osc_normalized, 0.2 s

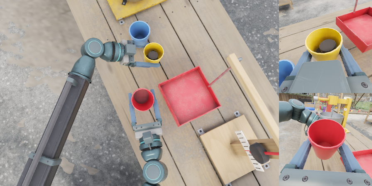R 806 -19 207, 86 49 -14, 49 -87 0, 61. L 980 -11 133, 38 -81 -45, -90 -43 -1, 61. Camera 654 -69 939, 21 8 -97, 34 -94 0

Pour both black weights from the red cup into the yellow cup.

[0.000, -0.003, -0.125, 0.000, 0.000, 0.000, -0.35, 0.000, -0.001, -0.122, 0.000, 0.000, 0.000, -0.34]
